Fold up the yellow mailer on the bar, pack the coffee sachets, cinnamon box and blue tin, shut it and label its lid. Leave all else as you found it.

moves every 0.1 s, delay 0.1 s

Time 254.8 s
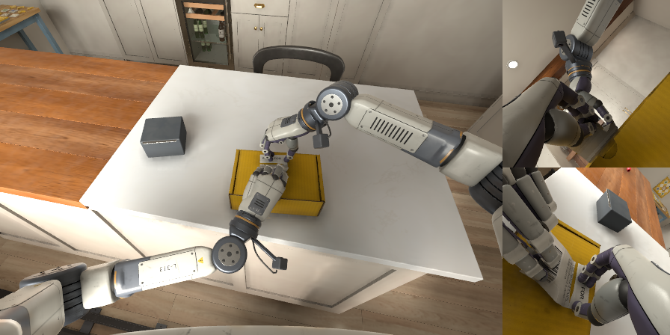C552 R522629360500600500403500526027t514523625i523566625m506566625r490540566l478539560e608582304 L520623341527536589460589477000t515459624i524449625m506450625r490458558l478459553e415627274 E500552

Rt503514497
Rt503514497
Rt503515497i500500501m500501501 Lt502495499i499502500
L499499502500498500500t501498500i500501500m500501500
Rt503516497 L499498502499496499500t500501500i500499500m500499500
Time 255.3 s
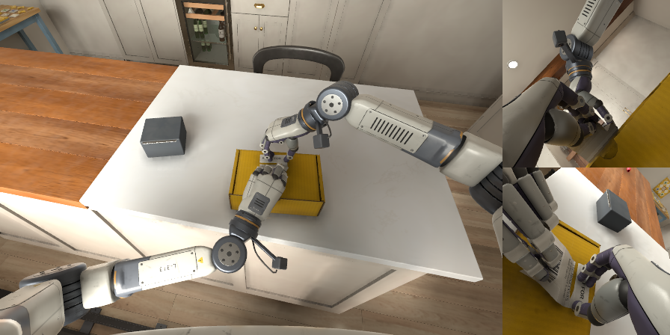C552 R522629360500600501403500526027t514524625i524567626m506566625r490540566l478539560e608582304 L520623341527536589460589477000t515459625i524448626m506450625r490458558l478459553e415627274 E500552

Rt503517496i499500500 L500498502496494497500t500503500i500498499m500497500
L500499502493493495500t500498499i500500499m500500499
Rt503517496i499499500 L499501502491492493500t501500499i501496500m500499500e515509495
L499503502492493493500t501507499i501489499m500491500r500500501l500500501
Rt504517496i500498500 Lt501511499i501482499m500488500r500502503l501502503
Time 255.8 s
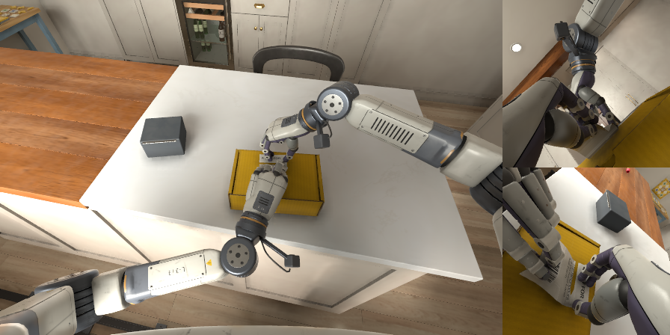C552 R522629360499600501403499526026t514526625i524567626m506567625r490540566l478539560e608582304 L520622341520543588470588464000t515462624i524450626m506448625r490458558l478459553e420630272 E500552

Rt504518495 Lt500511499i500487498r500502504
L498501503t500508500i500494500r500502504l500500502
R498501502500500500500i499497499 L498501502t499505500i499501501r500501503l500500502
Rt504518495 Lr500500502
Ri500498499m500499500 Lr500500502l500500502
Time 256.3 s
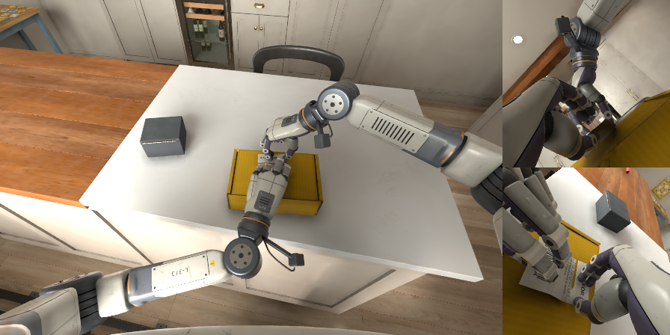C552 R522629360499600501403499525019t516532623i523565625m506567626r490540566l478539560e608582304 L519623341519544588473588462024t514476624i524436625m506437625r490460564l478461557e422631271 E500552

Rt502510497i501501500 L501500500t501498501
Rt502507498 Lt502497501l500500502
Rt502505498m500498500 Lt502495501r500500501
Rt502503499 Lt503495500l501500501
R500503499t501501500 Lt504495500
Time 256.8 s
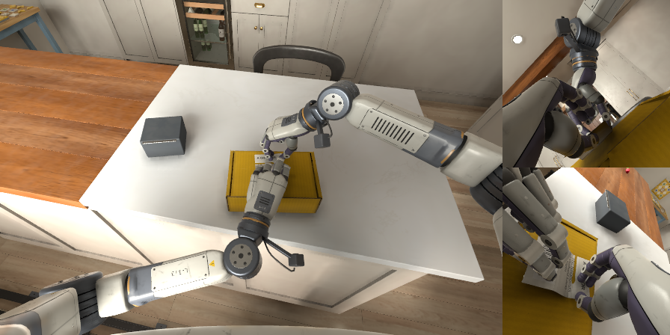C552 R522629360499600501403499525014t516536622i524566625m506566626r490540566l478539560e608582304 L520623341519544588473588462023t512474625i523437625m506437625r490460566l478461559e422631270 E500552

R501506498499501499500t501499500 L502500500498498499500t502495500
R502508497498501499500t501498500 L502500499496496498500t500499500i500498500m500499500
R502508497t501497501 L501502499493492495500
Rt501496501 L500504500490490493500t499503500i500498500m500498500
Rt501495502 L500505501489489493500
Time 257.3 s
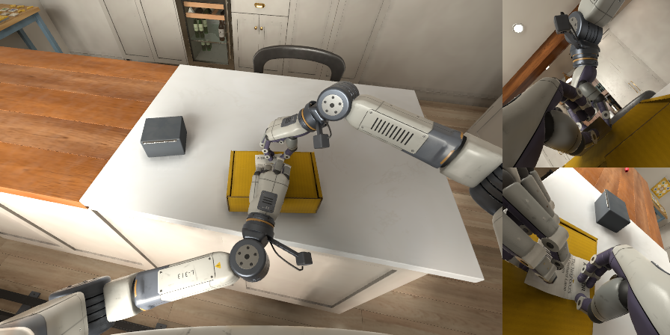C552 R522629360499600501404499526015t515534623i524565625m506564625r490540566l478539560e609583304 L520623340515549586480586454020t515470625i523435625m506436625r490460566l479461559e426632269 E500552

Rt501494502i500502501m500502502 L500504501490491494500i500499500
Rt499496501m500502502 L500504501492493496500
Rt499495501m500502502 L500503502494495498500
Rm501503502
Rt499495501
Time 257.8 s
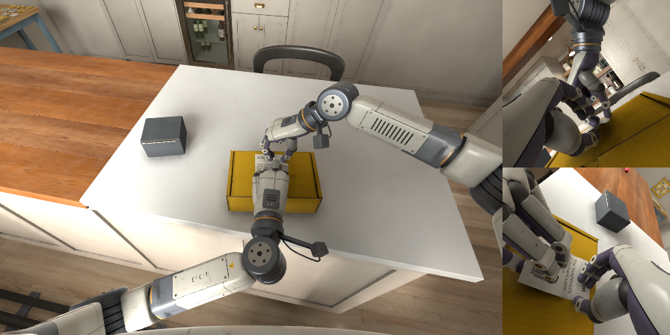C552 R522629360499600501404499526019t516530624i523565625m506564625r490540566l478539560e609583304 L520626340509560579493580440023t515472625i523434625m506435625r490460566l479461559e435636265 E500552

Ri500502501m501504502
hold
Rt499495501
Rt499495500i500502500m500505501
Rm500505502
Rt499496500i501502500
R502508500
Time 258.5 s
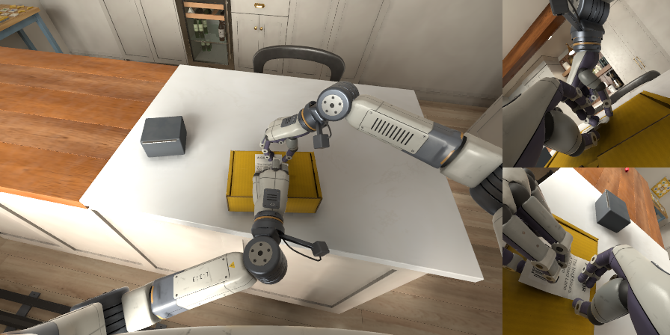C552 R522629359499600500404499527023t515527624i523566625m506565625r490540566l478539560e609583304 L520626340509560579493580440023t515472625i523434625m506435625r490460566l479461559e435636265 E500552

hold
Rm501505502
Rt499498501
Rt499499501
R499502498499497499500i500502501m500506503
R495496495499493499500
R488494488499493499500t499499500
R483496480t500501500i500499500m500503501
R485502481t501502499i500498499m500497498
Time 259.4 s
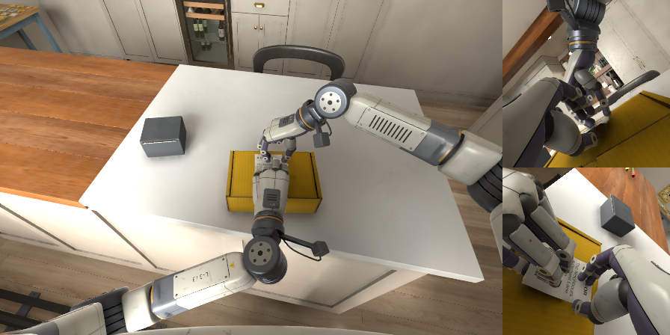C552 R519628357500600499402500520028t514526625i524568626m507570628r490540566l478539560e607582304 L520626340508560579493580440023t515472625i523434625m506435625r490460566l479461559e435636264 E500552

R492508488m500496497
R498510495m500496498 L501500500
R500510499
hold
R501509500 L500501500
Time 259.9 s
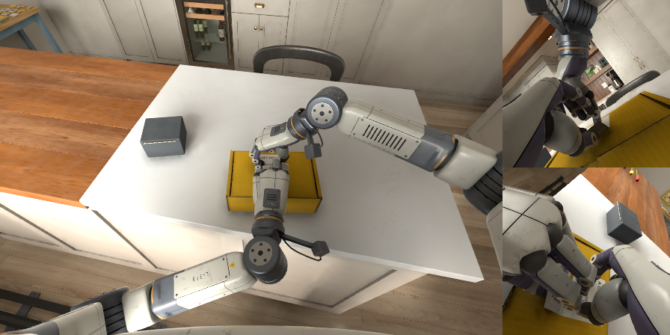C552 R515630352500600500402500520024t515527624i524565625m506566625r490540566l478539560e607584305 L520626340509560579493580440023t515472625i523434625m506435625r490460566l479461559e435636265 E500552

Rm500499501 L500501495
Rt501502501 L500500487e497502495
Ri500501501 L499500479
L499499475
L499498473
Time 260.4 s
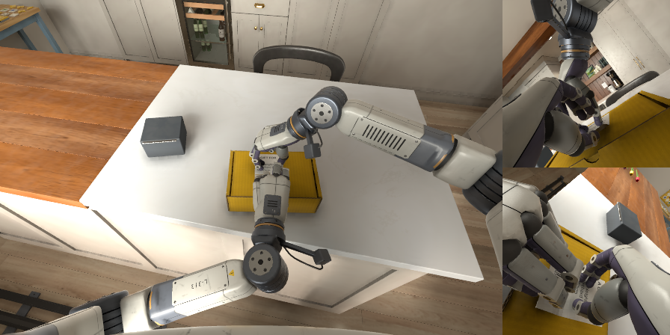C552 R515629352500600500402500520024t515527625i524566625m506566625r490540566l478539560e607583305 L520625335509560579493580440023t515472625i523434625m506435625r490460566l479461559e435637263 E500552

Rt501502500 L499496474
Rm500500501 L499497483
Rt501503499i500500499
hold
Rm500501500 L500501502
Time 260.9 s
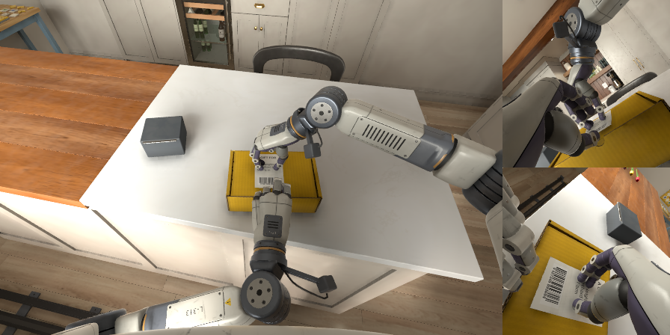C552 R515629352500600500402500520024t514527625i524566626m506565625r490540566l478539560e607584305 L519624325509560579493580440023t515472625i523434625m506435625r490460566l479461559e434638256 E500552

hold
R502506501m500501501 L492500503t500502500i500498500m500498500
R503500503499501500500t502504499m500501501 L471499506e470493502
R503495499t502501500i500502501m500503501 L451497508t500504500i500496500m500496500e450487501
R501495487t500498500 L443495507e442482497
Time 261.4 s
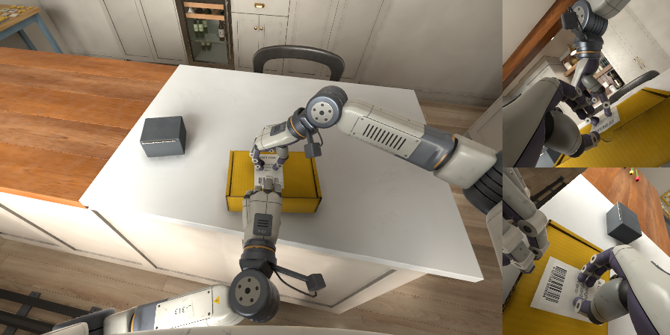C552 R515629352500600500402500520021t516530624i524566625m506567626r490540566l478539560e606583305 L512624326508560579493580440027t515474625i523433625m506433625r490460566l479461559e429637256 E500552

R499498478t499496501m500501500 L444492503499500500500t500505500i500495500m500495500e443479494
R500505482 L445490501499500500500m500496500e444474493
R501508492 L447488507498500500500t500506500i500495500m500494500e445469496
R500509499 L449487520497501500500i500496500e448464502
R500508501 L453488526t500504500i500496500m500496500e455462505
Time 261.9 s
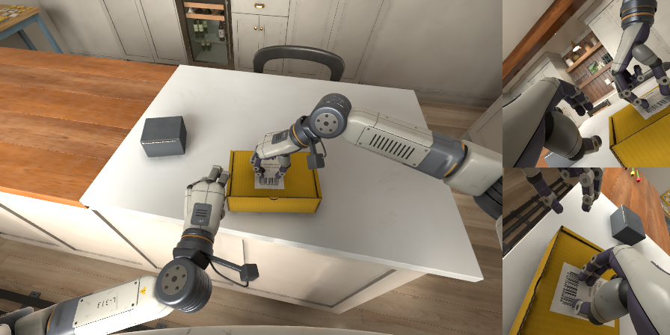C552 R516630346500600500402500521027t515526625i524568626m506568625r490540566l478539560e610584303 L484619329509562578493578438041t515481625i523426625m506425625r490460566l479461559e401626254 E500552

R500508501 L461490519498500500500
R501506501t500498499i500503499m500503500 L473493509
R501500500m500504500 L487496504
R501495496t500496500i500506500m500507501
R500494486m500507500
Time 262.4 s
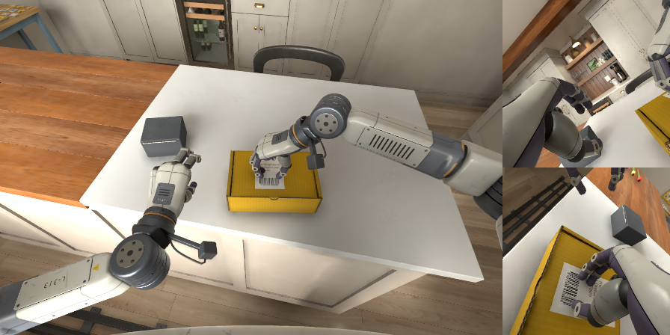C552 R516629345501600499402501520031t515524624i524570625m506570625r490540566l478539560e610584302 L470615335510564576493577436046t514484625i523423625m506422625r490460566l479461559e385611254 E500552

R499498481t500496500i500503500m500504500
R499503485m500501500
R500506494i500501500
R500508500
R500508502 L500501501
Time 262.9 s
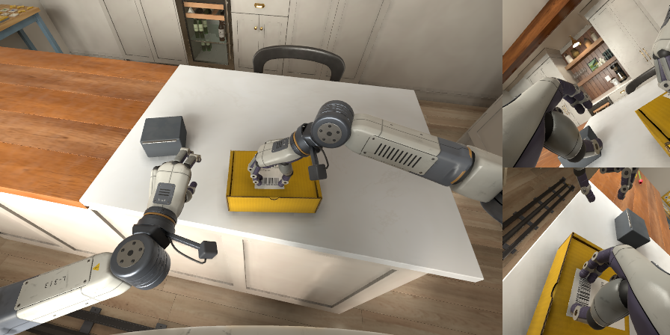C552 R516630339500600500402500520040t515519624i524574625m506574625r490540566l478539560e612584301 L470615335510564576493577437046t514484625i523423625m506422625r490460566l479461559e385611254 E500552

hold
R501504501e501497501
R501498501
R507488501500501500500t500498500i500503500m500504501
R520477499501503503500m500504501
